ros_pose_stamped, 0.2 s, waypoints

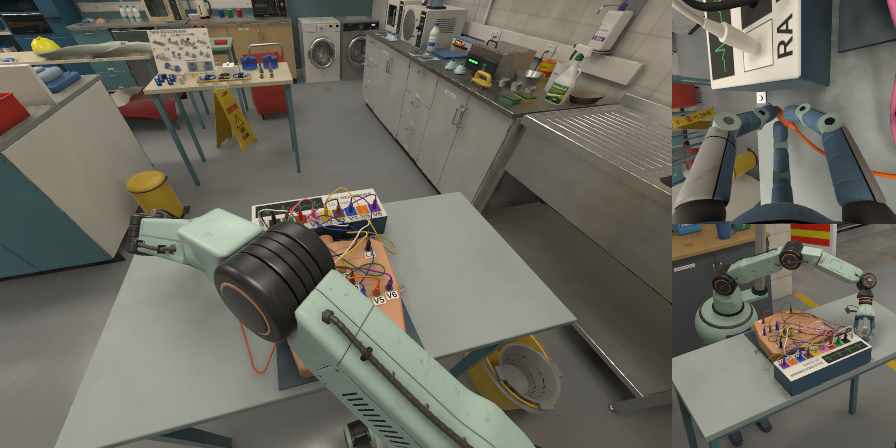R 575 356 46, 52 -42 -74, -58 47 -67, 10, tips 0 -18 147, 11 1 145, -11 1 145. Base. Head -13 46. Camera 56 192 587, 68 -16 -72, -22 -97 0
pose: {position: {x: 0.5748, y: 0.3563, z: 0.0457}, orientation: {x: -0.402, y: 0.842, z: -0.325, w: 0.155}}
gripper: {position: 0.0102}
thumb: {thumb_x: 0.0000, thumb_y: -0.0178, thumb_z: 0.1471}
index: {index_x: 0.0107, index_y: 0.0012, index_z: 0.1451}
middle: {middle_x: -0.0108, middle_y: 0.0009, middle_z: 0.1452}
base: {forward: 0.0000, left: 0.0000, turn_left: 0.000}
head: {pan: -0.225, tilt: 0.799}

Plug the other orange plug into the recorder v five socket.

pose: {position: {x: 0.5277, y: 0.3754, z: 0.1006}, orientation: {x: -0.330, y: 0.906, z: -0.251, w: 0.088}}
gripper: {position: 0.0000}
index: {index_x: -0.0044, index_y: -0.0003, index_z: 0.1380}
middle: {middle_x: 0.0042, middle_y: 0.0004, middle_z: 0.1379}
base: {forward: 0.0001, left: -0.0001, turn_left: 0.000}
head: {pan: -0.223, tilt: 0.799}
